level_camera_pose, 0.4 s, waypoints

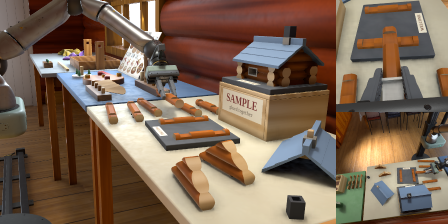R 4 240 1153, 25 63 -73, -95 0 -33, 29. Base. Camera 317, 0 25 97, 100 -1 0
R501560538525563427405500467029 B500500500

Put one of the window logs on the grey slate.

R505561499523563426404501471000
